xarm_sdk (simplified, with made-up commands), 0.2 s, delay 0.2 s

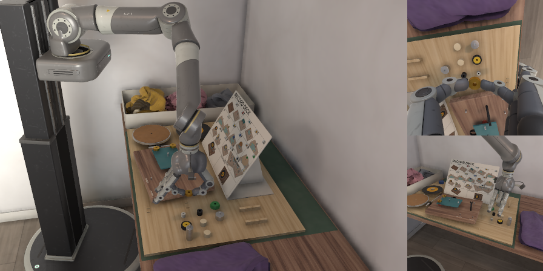R 528 -364 142, 0 -1 -100, -100 -10 0, 21, tips 0 -24 158, 30 105 172, 0 20 160, -30 102 174. Base. Camera 602 -1379 959, -3 87 -50, 100 5 3
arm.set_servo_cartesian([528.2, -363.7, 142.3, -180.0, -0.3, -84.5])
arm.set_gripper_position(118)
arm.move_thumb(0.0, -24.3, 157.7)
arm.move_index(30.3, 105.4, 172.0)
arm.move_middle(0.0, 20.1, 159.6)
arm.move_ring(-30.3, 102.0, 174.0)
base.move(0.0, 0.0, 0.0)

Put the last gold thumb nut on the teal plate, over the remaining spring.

arm.set_servo_cartesian([540.6, -273.4, 175.7, -180.2, 0.1, -56.2])
arm.set_gripper_position(36)
arm.move_thumb(0.0, -20.3, 155.3)
arm.move_index(30.3, 108.3, 170.2)
arm.move_middle(0.0, 14.3, 157.1)
arm.move_ring(-30.3, 107.7, 169.5)
